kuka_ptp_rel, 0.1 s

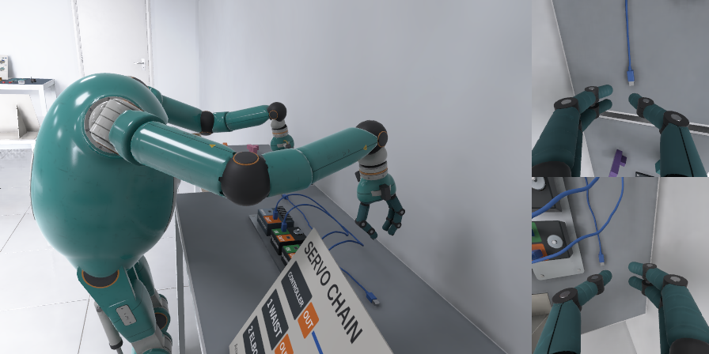R joints 63 66 -41 77 73 -85 20, 583 -405 179, 29 -1 -96, 96 2 29, 23, tips 0 -21 146, 12 19 147, -12 19 146. L joints 60 40 -35 85 53 -98 37, 570 210 114, 24 1 -97, -97 5 -24, 22, tips 0 20 145, 12 -19 147, -12 -19 147. Torso joints 487. Base. Camera 77 -1078 582, 29 90 -34, 96 -28 5

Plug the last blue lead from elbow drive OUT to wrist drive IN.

R: PTP_REL {A1 -0.92, A2 -0.89, A3 -0.66, A4 -1.67, A5 -0.51, A6 0.62, A7 -0.95}
R: GRIP(22.8)
L: PTP_REL {A1 -0.18, A2 -0.72, A3 -0.50, A4 -1.34, A5 -0.04, A6 0.52, A7 -0.79}
L: GRIP(21.8)
